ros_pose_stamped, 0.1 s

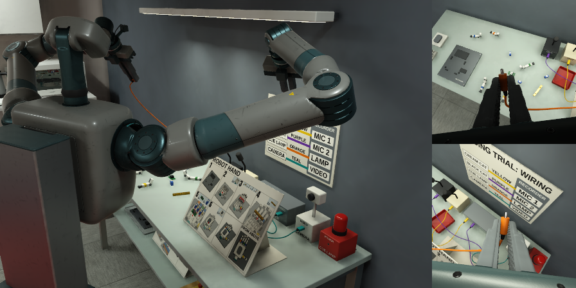R 618 -411 1353, 62 0 -79, 0 -100 0, 13. L 620 269 1353, 62 0 -79, 0 -100 0, 13. Base. Camera -633 -767 1638, 84 43 -34, 46 -89 1
right_pose: {position: {x: 0.6182, y: -0.4114, z: 1.3529}, orientation: {x: 0.945, y: 0.002, z: 0.327, w: 0.002}}
right_gripper: {position: 0.0127}
left_pose: {position: {x: 0.6196, y: 0.2690, z: 1.3526}, orientation: {x: -0.946, y: 0.000, z: -0.326, w: 0.001}}
left_gripper: {position: 0.0127}
base: {forward: 0.0000, left: 0.0000, turn_left: 0.000}

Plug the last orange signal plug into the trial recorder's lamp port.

right_gripper: {position: 0.0000}
left_pose: {position: {x: 0.6196, y: 0.2689, z: 1.3527}, orientation: {x: -0.946, y: 0.000, z: -0.326, w: 0.001}}
left_gripper: {position: 0.0000}
